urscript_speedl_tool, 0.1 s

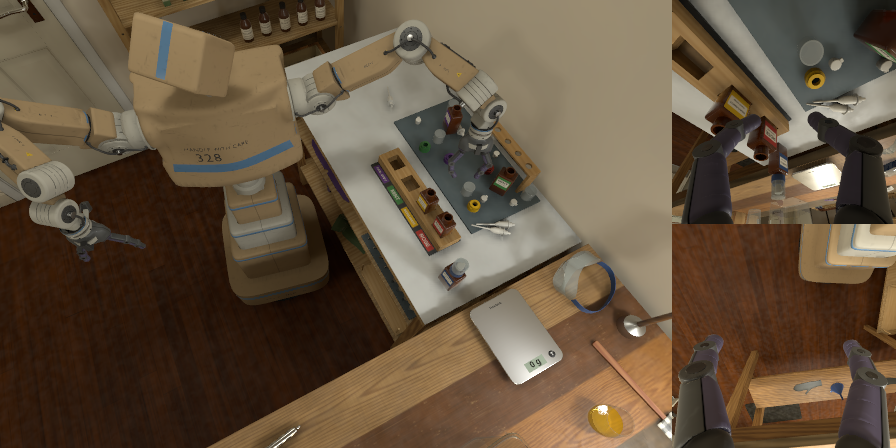R -619 959 381, 0 100 0, 97 0 25, 126, tips 0 -74 146, 0 74 147. L 383 979 635, 0 96 -26, 100 -2 -8, 50, tips 0 34 146, 0 -33 147. Base. Camera 1145, -1 90 43, 100 1 0

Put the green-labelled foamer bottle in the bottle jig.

speedl(in_tool([0.000, 0.000, 0.000, 0.00, 0.00, 0.00]), a=5) # right
rq_move(0) # right
set_thumb([0.000, 0.000, 0.000]) # right
set_index([0.000, 0.000, 0.000]) # right
speedl(in_tool([0.054, 0.220, -0.018, -0.36, -0.12, -1.15]), a=5) # left
rq_move(152) # left
set_thumb([0.000, 0.000, 0.000]) # left
set_index([0.000, 0.000, 0.000]) # left
set_base([0.000, 0.000, 0.00])
